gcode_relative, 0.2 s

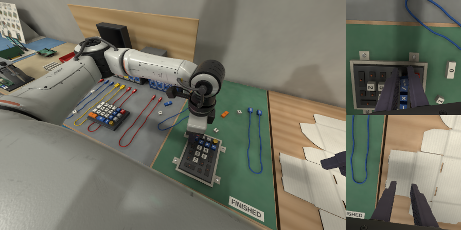R 399 -335 127, 1 0 -100, 2 -100 0, 30. L 360 55 54, 0 0 -100, 98 19 0, 18. Base. Head 25 52. Camera 138 32 458, 56 26 -79, 42 -91 0

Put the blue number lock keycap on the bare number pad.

T2 G91 G1 X-0.6 Y0.7 Z-5.2 A0.0 B0.0 C0.5 S0.0
